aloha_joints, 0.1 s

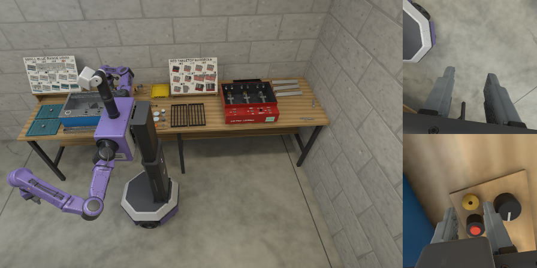R joints 89 88 70 56 -52 -86 -8, 353 -741 64, 0 0 -100, -3 -100 0, 36. L joints 128 100 82 118 -7 -164 40, 338 461 316, 1 0 -100, 82 58 0, 40. Torso joints 694. Base. Camera -469 1010 1445, 0 -66 -76, -100 0 0
[2.226, 1.752, 1.428, 2.063, -0.124, -2.861, 0.697, 0.43, 1.546, 1.540, 1.215, 0.969, -0.914, -1.494, -0.145, 0.38, 0.694, 0.000, 0.000, 0.000]

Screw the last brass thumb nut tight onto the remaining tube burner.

[2.226, 1.754, 1.429, 2.064, -0.123, -2.863, 0.696, 0.43, 1.489, 1.503, 1.161, 0.931, -0.870, -1.389, -0.212, 0.38, 0.694, 0.000, 0.000, 0.000]
